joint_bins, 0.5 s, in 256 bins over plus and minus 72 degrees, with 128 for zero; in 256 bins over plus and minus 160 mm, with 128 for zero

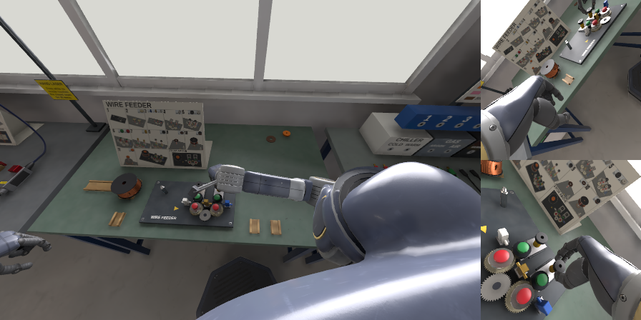R joints 48 40 -96 116 9 -87 60, 428 -89 64, 1 1 -100, 100 0 1, 21, tips 11 29 124, 24 63 125, 6 66 125, -10 43 56, -22 42 51. L joints 88 57 -62 83 88 -94 -64, 400 439 131, 1 -1 -100, -62 78 -2, 17, tips 15 -24 125, 16 -69 126, 7 -43 74, -10 -41 66, -22 -39 59. Torso joints 630. Base. Head -26 52. Camera 101 -31 635, 56 -27 -78, -44 -90 0

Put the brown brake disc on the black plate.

129 128 127 129 127 127 129 0 121 125 131 129 129 129 128 129 129 128 128 128 128 128 128 129 128 128 129 128 128 129 43 128 128 128 128 128 128 128 128 128 128 128 128 128 128 128 128 128 128 128 128 128
